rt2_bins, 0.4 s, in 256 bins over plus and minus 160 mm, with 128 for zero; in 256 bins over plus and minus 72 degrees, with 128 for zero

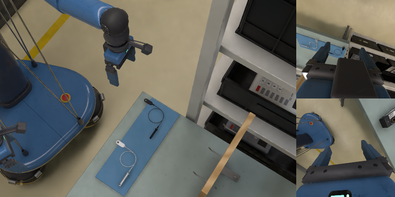R 405 -196 131, 17 13 -98, 94 -31 12, 94. L 443 209 131, 14 -8 -99, -26 96 -12, 94. Base. Camera 925 -197 1410, -26 28 -92, 73 68 0

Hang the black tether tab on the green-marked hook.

0 128 128 128 128 128 128 0 128 128 128 128 128 128 0 128 128 128
